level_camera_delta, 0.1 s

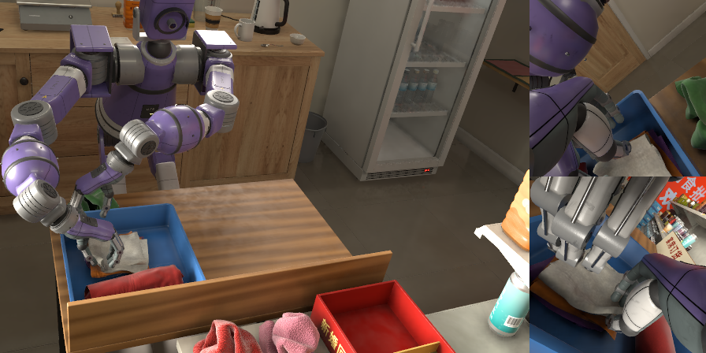R -244 880 983, 16 99 -3, 91 -14 38, 20, tips 15 29 124, 21 64 125, 4 64 125, -12 65 122. L -287 819 1071, 4 99 -10, 92 0 38, 29, tips 15 -25 124, 21 -69 125, 4 -68 126, -12 -69 122. Base. Camera 927, 8 52 85, 99 -16 0

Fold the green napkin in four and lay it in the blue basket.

R498496499t500500500i500501500m500501501r500500500 L500500500500500500499t500500500i500500500r500500500 B500500500
